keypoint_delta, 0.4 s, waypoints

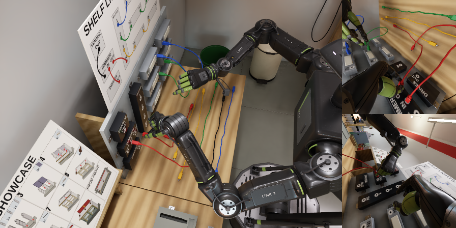R -16 833 732, -89 44 -11, -25 -67 -70, 11, tips 13 29 124, 17 65 126, 6 44 74, -10 40 66, -21 39 59. L -128 877 559, -75 66 -4, -26 -35 -90, 0, tips 12 -36 124, 16 -58 126, 7 -45 62, -10 -43 56, -22 -42 51. Base. Camera 1066, -4 80 60, 100 5 0

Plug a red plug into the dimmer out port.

R500500500499497497502503504t501501501i499499500m500500499r500500500l500500500 L499500501499498494501501503t502483494i503518493m500500500r500500500l501501500
